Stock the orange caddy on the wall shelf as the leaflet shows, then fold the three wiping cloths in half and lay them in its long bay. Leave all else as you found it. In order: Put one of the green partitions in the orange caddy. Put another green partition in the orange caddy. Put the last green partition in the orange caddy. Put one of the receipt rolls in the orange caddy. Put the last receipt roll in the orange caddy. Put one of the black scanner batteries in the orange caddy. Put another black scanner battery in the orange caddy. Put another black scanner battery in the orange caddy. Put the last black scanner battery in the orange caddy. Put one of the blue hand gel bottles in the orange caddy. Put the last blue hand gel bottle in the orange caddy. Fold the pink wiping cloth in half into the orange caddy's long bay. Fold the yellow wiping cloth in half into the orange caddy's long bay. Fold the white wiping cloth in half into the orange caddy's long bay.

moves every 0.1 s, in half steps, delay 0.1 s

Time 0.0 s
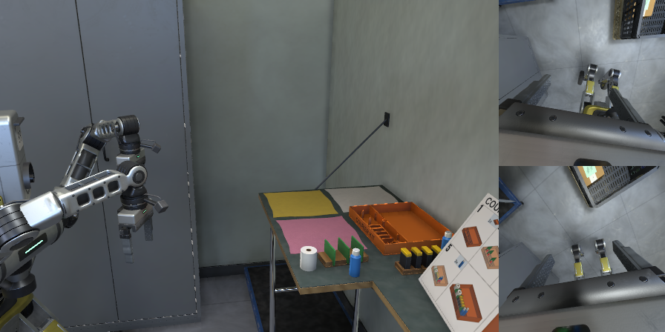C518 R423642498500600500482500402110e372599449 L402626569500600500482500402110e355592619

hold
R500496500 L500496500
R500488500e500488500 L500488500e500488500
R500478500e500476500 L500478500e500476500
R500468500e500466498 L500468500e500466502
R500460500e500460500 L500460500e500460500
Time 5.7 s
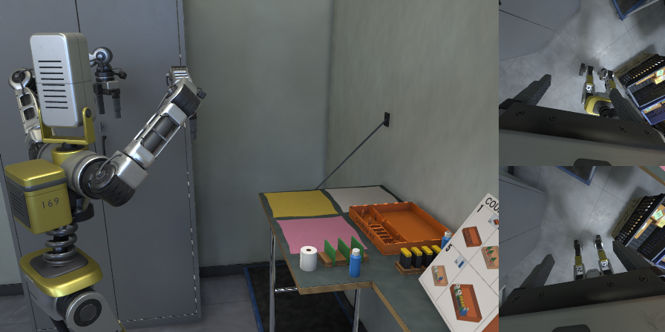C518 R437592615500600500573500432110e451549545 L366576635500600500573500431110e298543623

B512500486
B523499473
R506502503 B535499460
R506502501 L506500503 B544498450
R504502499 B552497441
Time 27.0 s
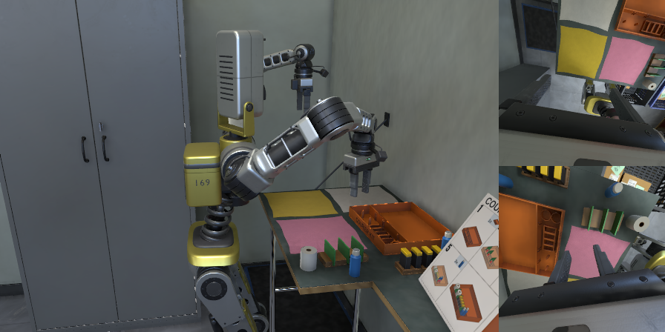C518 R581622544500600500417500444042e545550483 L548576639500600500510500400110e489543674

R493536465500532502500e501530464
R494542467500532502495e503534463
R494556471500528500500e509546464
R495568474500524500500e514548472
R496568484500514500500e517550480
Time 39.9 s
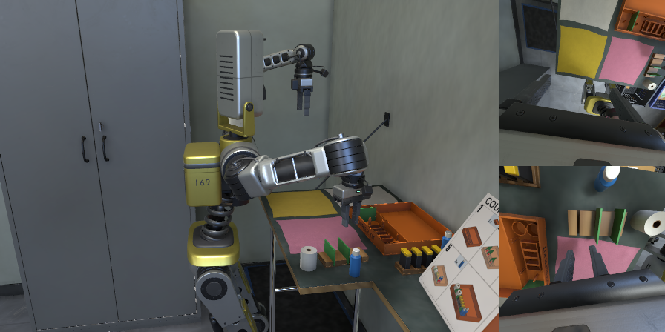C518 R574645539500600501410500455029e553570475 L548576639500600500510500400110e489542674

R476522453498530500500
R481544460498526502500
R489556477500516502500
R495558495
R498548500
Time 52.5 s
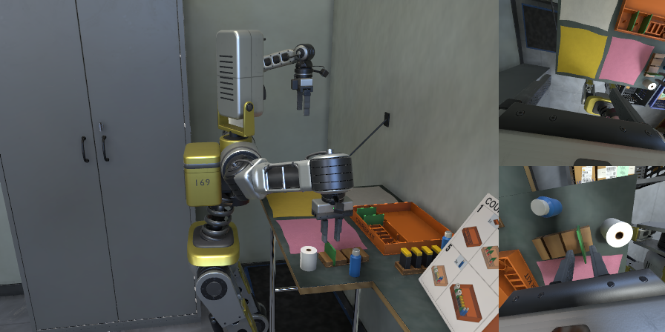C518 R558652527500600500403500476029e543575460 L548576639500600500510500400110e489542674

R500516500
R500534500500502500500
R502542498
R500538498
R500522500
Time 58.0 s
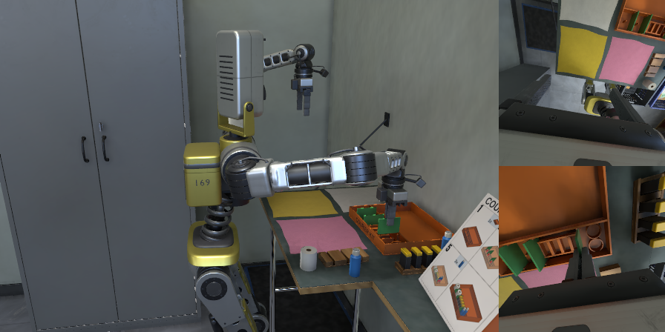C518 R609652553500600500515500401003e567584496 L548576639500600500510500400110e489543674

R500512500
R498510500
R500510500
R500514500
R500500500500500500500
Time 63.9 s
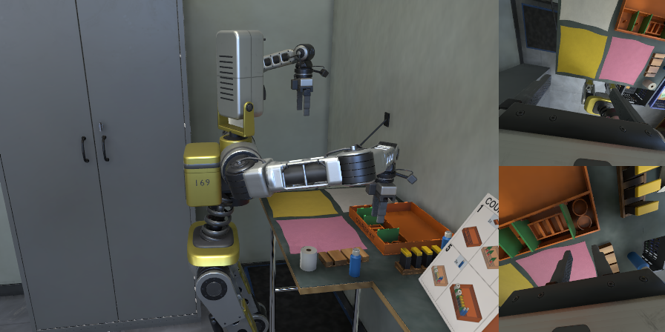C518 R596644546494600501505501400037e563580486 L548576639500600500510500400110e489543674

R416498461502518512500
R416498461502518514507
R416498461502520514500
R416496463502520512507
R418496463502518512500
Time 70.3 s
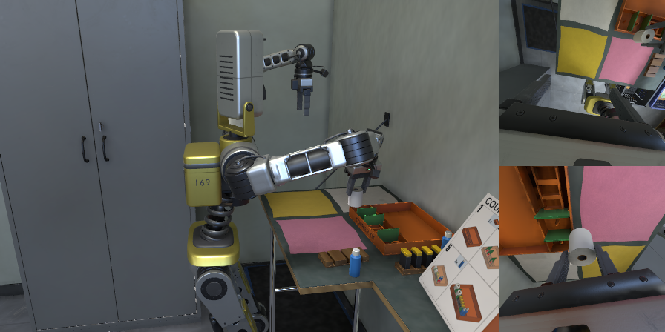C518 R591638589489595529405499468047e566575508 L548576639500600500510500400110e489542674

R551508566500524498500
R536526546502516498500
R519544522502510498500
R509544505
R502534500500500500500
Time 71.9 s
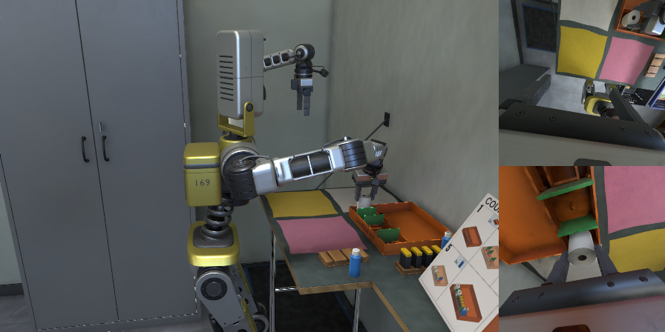C518 R602651603496595531401500486047e568584525 L548576639500600500510500400110e489543674

R498512500
R498512500
R500510500
R500508500
R500510500
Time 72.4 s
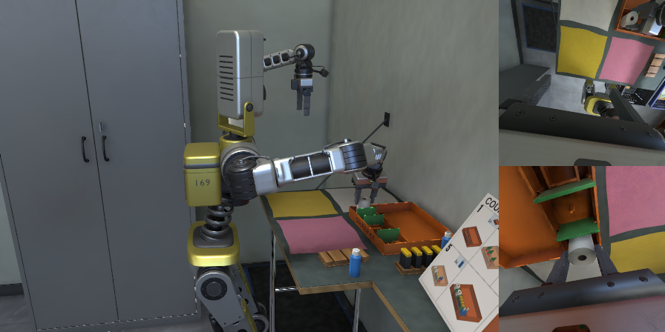C518 R602654603496595531401500486047e568586525 L548576639500600500510500400110e489543674

R500510500
R500510500
R500510500
R500512500
R500512500
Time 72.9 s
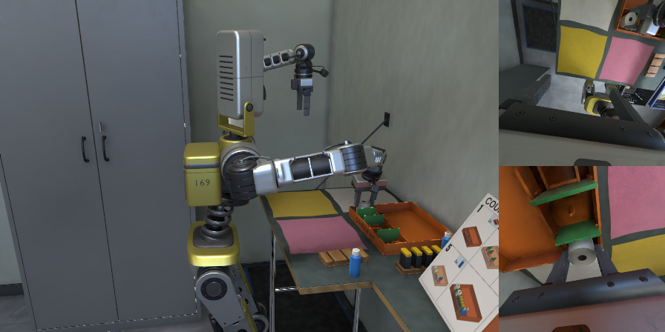C518 R602656603496595531401500486047e568588525 L548576639500600500510500400110e489542674

R500510500
R500510500
R500510500
hold
R500500500
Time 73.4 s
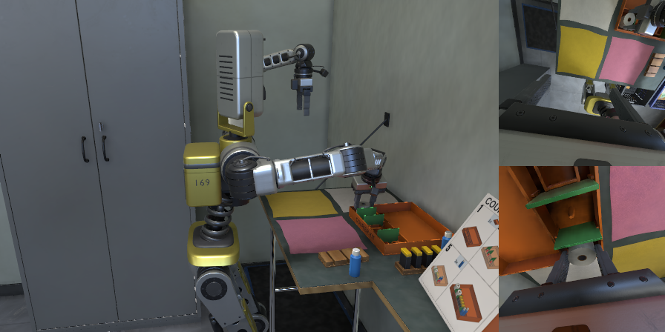C518 R602658603496595531401500486047e568589526 L548576639500600500510500400110e489542674

hold
hold
hold
hold
hold
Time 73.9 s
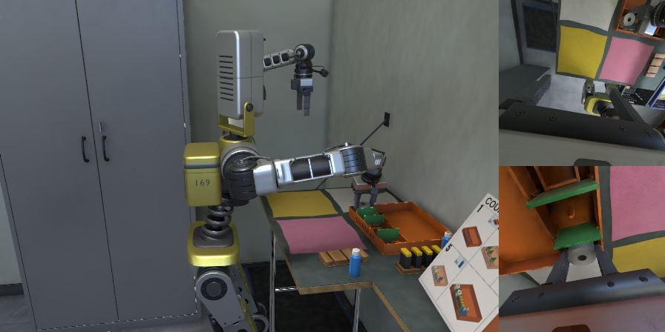C518 R602658603496595531401500486047e568589526 L548576639500600500510500400110e489543674

hold
hold
hold
hold
hold
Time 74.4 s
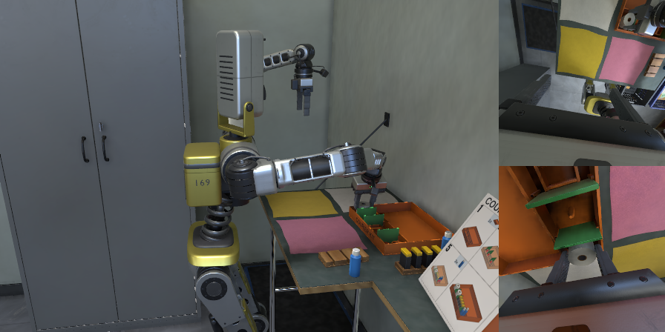C518 R602658603496595531401500486047e568589526 L548576639500600500510500400110e489542674

hold
hold
hold
hold
R500500500500500500510
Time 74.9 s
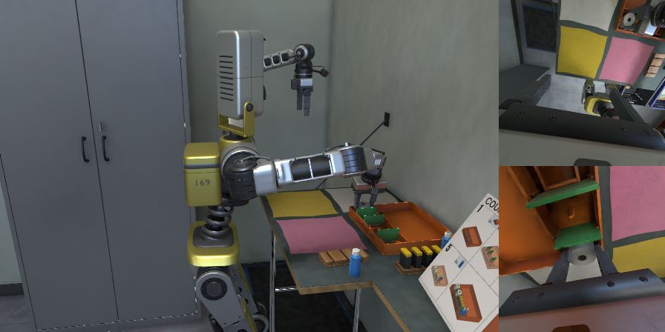C518 R602658603496595531401500486047e568589526 L548576639500600500510500400110e489542674

R502500498
hold
hold
hold
hold
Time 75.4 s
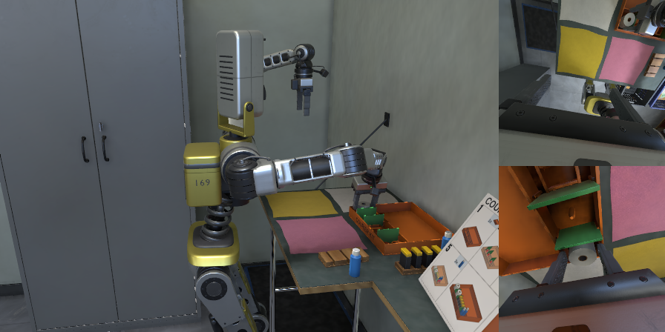C518 R602658603496595531401500486057e568589525 L548576639500600500510500400110e489542674

R498488500
R498474500
R500458500
R502448498498498500500
R510444483494492497500
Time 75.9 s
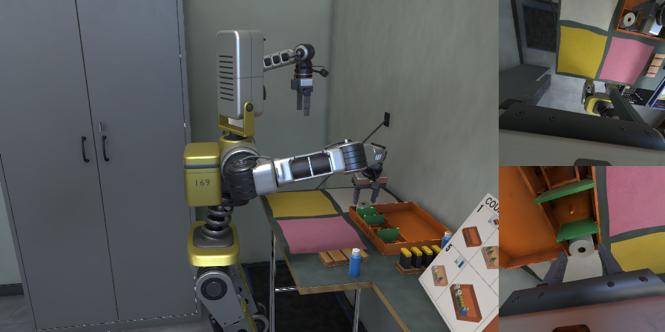C518 R602652602496595531401500486057e568586525 L548576639500600500510500400110e489542674

R519448463491484493500
R527464448489480491500
R530484439485476492503
R532494437483474492500
R532494437483472490500
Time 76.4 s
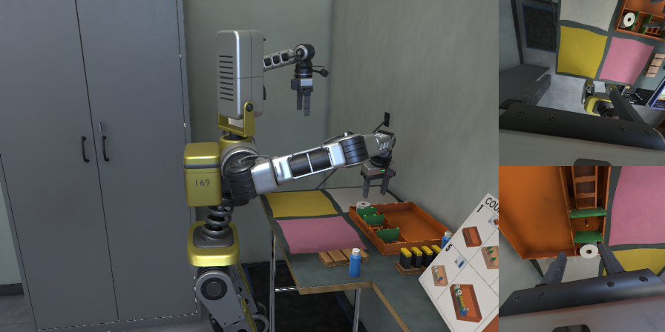C518 R608642590498598520405504469060e567580522 L548576639500600500510500400110e489543674

R534494437485474490500
R532494437485474490500
R532494437485474490500
R534494437483474490500
R534492439485474490500
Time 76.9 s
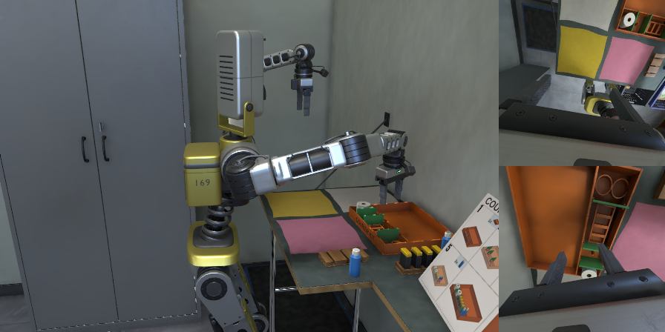C518 R617641574504600506417506445060e567579517 L548576639500600500510500400110e489543674

R534492439485474490503
R534494437485474490500e498486482
R536494435485474490500
R540494434484474488500
R541498432484474488500
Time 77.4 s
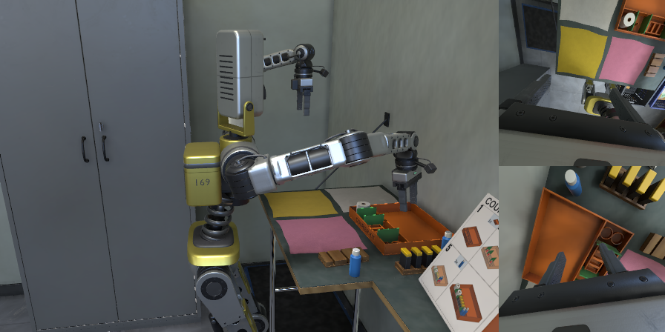C518 R627639556514599494433504426063e567576512 L548576639500600500510500400110e489542674

R545500427485474490500
R549502427487476490500
R551506427490478489500
R551510429492480489500
R551512431492482489500
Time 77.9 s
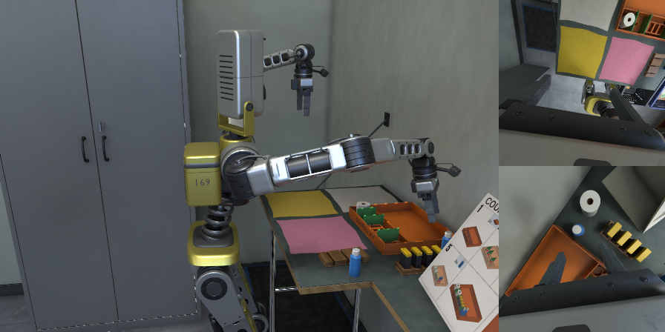C518 R640639537526596487452501412063e567578504 L548576639500600500510500400110e489542674

R553514432495484491500
R553520432495486491500
R550526439495488491500
R537536459497492494500
R523544479500496498500
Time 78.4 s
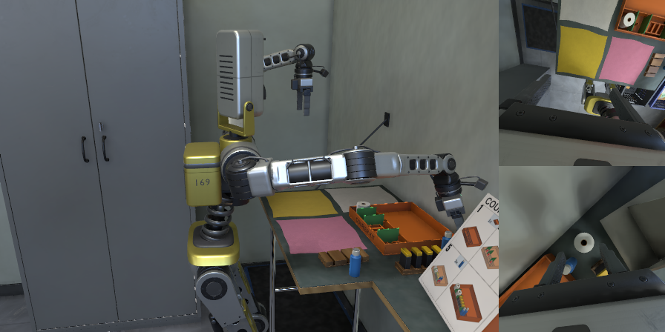C518 R654645519536592486464500407063e567584500 L548576639500600500510500400110e489542674

R513542492500498498500
R508530497
R502516500
hold
hold
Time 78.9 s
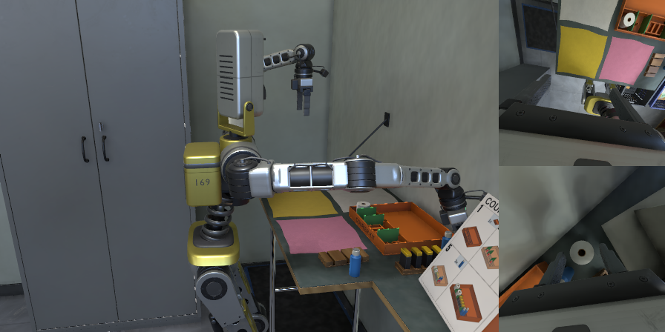C518 R656653518537592487466500406063e569591501 L548576639500600500510500400110e489542674

hold
R502512500
R502524502
R502530502
R502528500
R502516500
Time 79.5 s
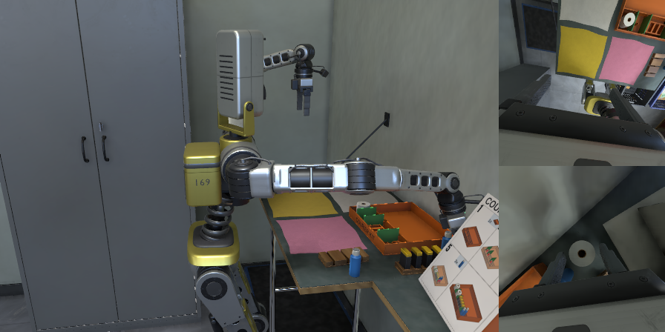C518 R657657518537592487466500406063e569594503 L548576639500600500510500400110e489542674

hold
hold
hold
R500500500500500500495
hold
R500500500500500500495
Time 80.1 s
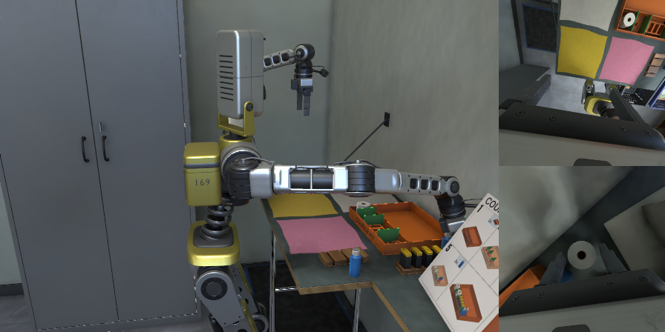C518 R657659518537592487466500406058e569595503 L548576639500600500510500400110e489542674

hold
R500500500500500500495
hold
R500500500500500500495
hold
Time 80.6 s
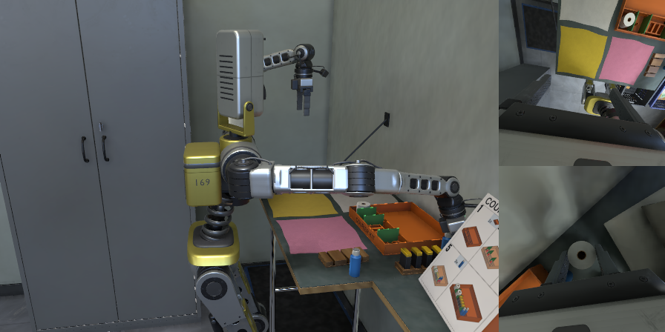C518 R657659518537592487466500406048e569595503 L548576639500600500510500400110e489542674

hold
hold
R500500500500500500495
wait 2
R498490500
R498476500
R496460501
R494450503
R487438506
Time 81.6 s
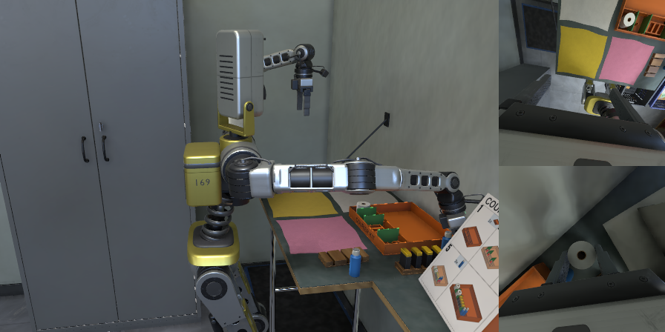C518 R656655518537592487466500406047e569592502 L548576639500600500510500400110e489542674

R479430509
R469430512e482442474
R460434517
R455442524500504502500
R454452534500510502500
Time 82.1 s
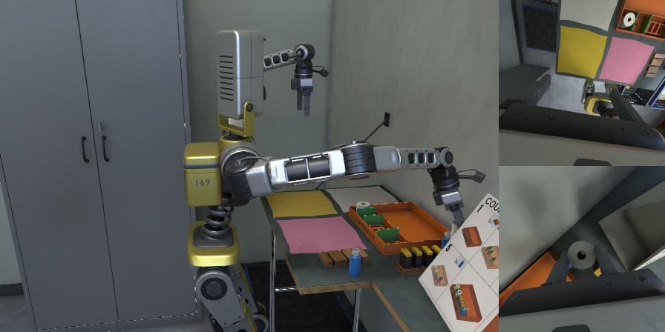C518 R650637521537592486466500406047e565578495 L548576639500600500510500400110e489543674

R454472549500518500500
R456488560500524500500
R458498564500526500500
R460500566500526500500
R460502566500528500500
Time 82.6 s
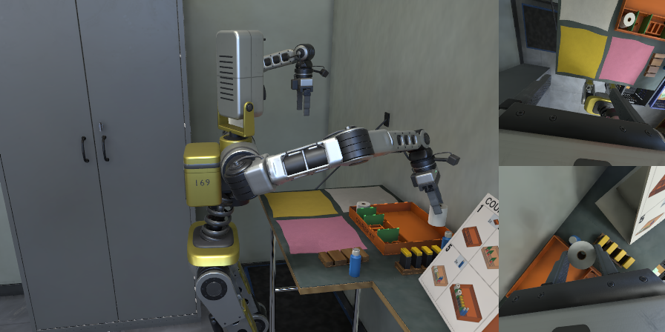C518 R637630534534592480450500413047e563570499 L548576639500600500510500400110e489542674

R459502568500528500500
R459502568500528500500
R460502566500528500500
R460502566502528500500
R458502566502528500500
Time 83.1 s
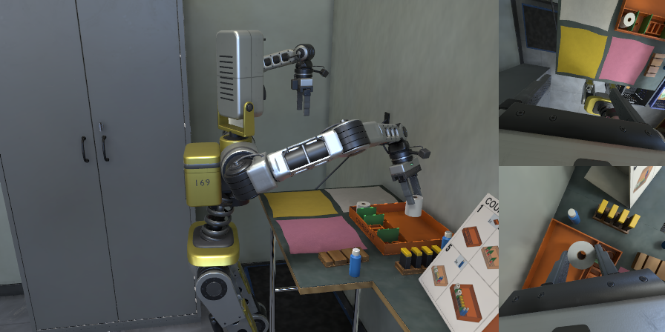C518 R626631552528592472429500429047e564569513 L548576639500600500510500400110e489542674

R458502566500528500500e493500566
R458504566500528500500
R459502568500528500500
R458502566500528500500
R458504566500528500500
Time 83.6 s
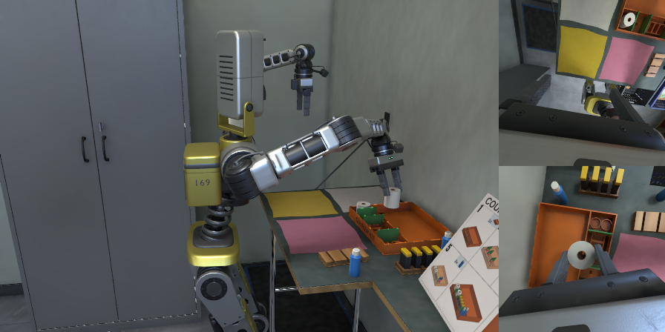C518 R615631570520592466413500451047e562570531 L548576639500600500510500400110e489543674

R460508564500526500500
R465528555500522500500
R475548542500516500500
R487556522500510500500
R497552506
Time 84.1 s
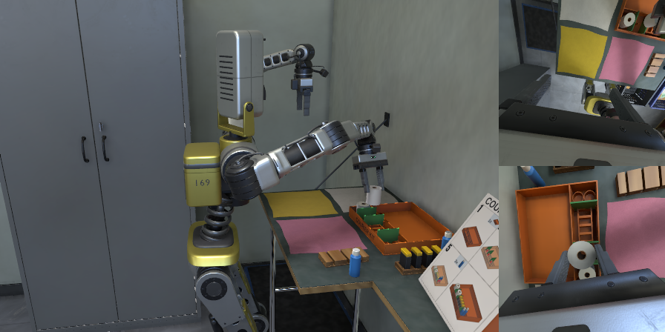C518 R605637585512592462404500471047e559578547 L548576639500600500510500400110e489543674

R500540500
R500528500
R500514500
hold
hold
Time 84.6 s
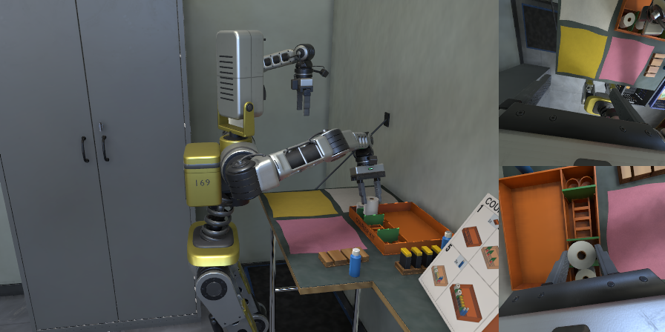C518 R604647586511592462404500473047e559583548 L548576639500600500510500400110e489543674

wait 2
R500502500
R500506500
R500510500
R500512500
R500512500
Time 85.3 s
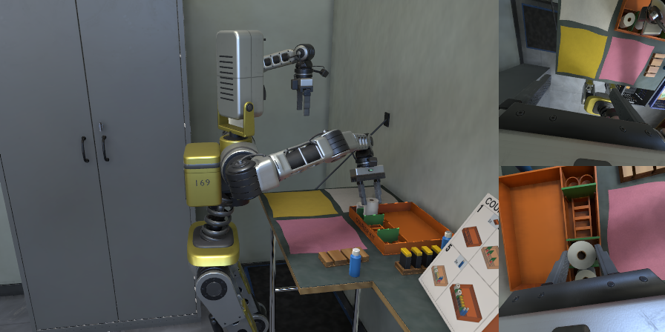C518 R604648586511592462404500472047e560584548 L548576639500600500510500400110e489543674

R500512500
R500512500
R500510500
R500510500e503512494
R498510500e507518493
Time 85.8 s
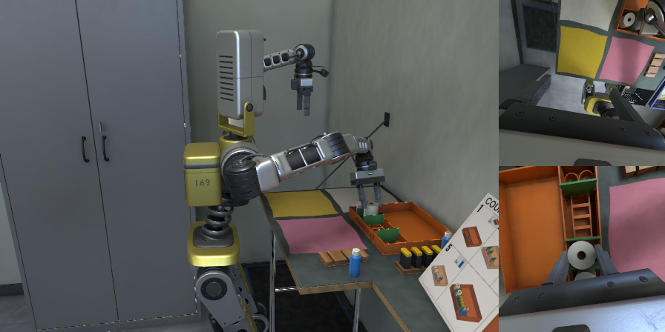C518 R605652586511592462404500472047e560586548 L548576639500600500510500400110e489543674

R500512500
R500510500
R500512500
R500510500
R500510500
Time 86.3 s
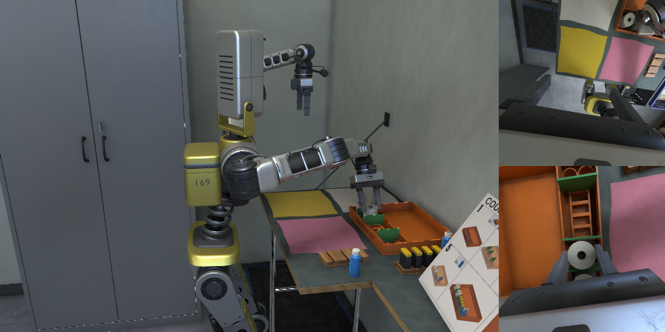C518 R604655586511592462404500472047e561589547 L548576639500600500510500400110e489542674

R500510500
R500510500
R500510500
R500512500
R500512500
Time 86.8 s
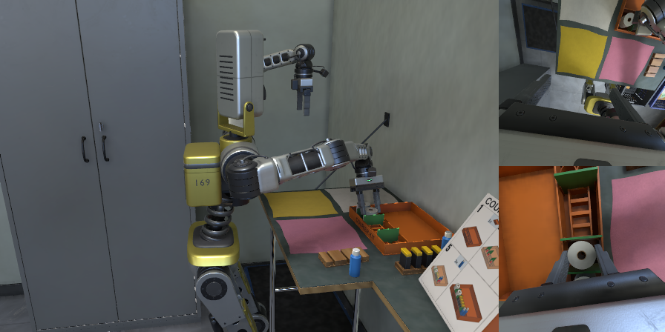C518 R604658586511592462404500472047e561591548 L548576639500600500510500400110e489542674

R500508500
R500500500
hold
hold
hold
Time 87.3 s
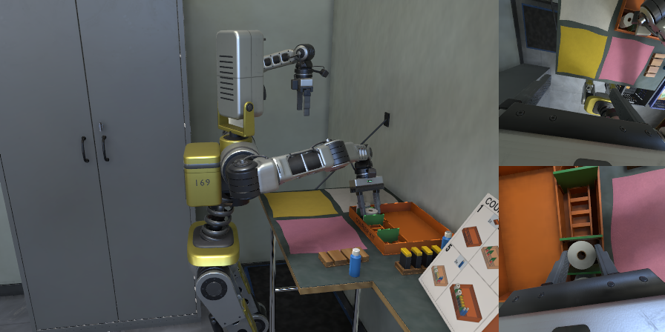C518 R604658586511592462404500472047e561591548 L548576639500600500510500400110e489542674

hold
hold
hold
hold
hold
hold
